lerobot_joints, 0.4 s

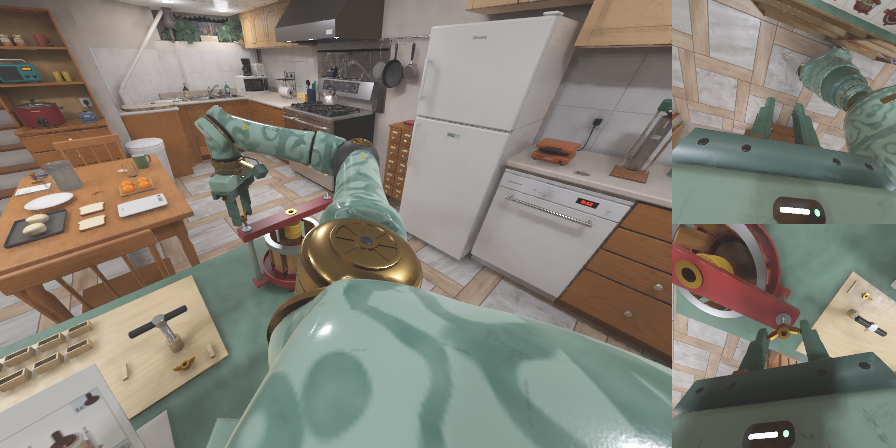R joints 104 96 -89 95 -133 125 -39, 327 -586 269, 0 1 -100, 9 100 1, 44. L joints 122 59 -96 119 153 -122 61, 376 263 350, 0 0 -100, -66 -75 0, 26. Torso joints 396. Base. Head -86 35. Camera 53 -88 601, 6 -82 -57, -100 -7 0
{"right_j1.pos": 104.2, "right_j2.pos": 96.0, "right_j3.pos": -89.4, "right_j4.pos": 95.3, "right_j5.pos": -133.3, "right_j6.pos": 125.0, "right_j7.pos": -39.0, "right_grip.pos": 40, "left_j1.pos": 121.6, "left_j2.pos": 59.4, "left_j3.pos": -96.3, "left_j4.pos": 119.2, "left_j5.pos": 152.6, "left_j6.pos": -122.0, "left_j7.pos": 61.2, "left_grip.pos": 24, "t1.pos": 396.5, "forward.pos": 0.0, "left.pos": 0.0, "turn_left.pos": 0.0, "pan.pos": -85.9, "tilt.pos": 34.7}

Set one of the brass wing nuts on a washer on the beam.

{"right_j1.pos": 104.0, "right_j2.pos": 96.0, "right_j3.pos": -89.9, "right_j4.pos": 95.2, "right_j5.pos": -132.7, "right_j6.pos": 123.8, "right_j7.pos": -38.4, "right_grip.pos": 31, "left_j1.pos": 121.6, "left_j2.pos": 59.4, "left_j3.pos": -96.3, "left_j4.pos": 119.2, "left_j5.pos": 152.6, "left_j6.pos": -122.0, "left_j7.pos": 61.2, "left_grip.pos": 24, "t1.pos": 396.5, "forward.pos": -0.1, "left.pos": -0.1, "turn_left.pos": 0.0, "pan.pos": -85.8, "tilt.pos": 34.7}
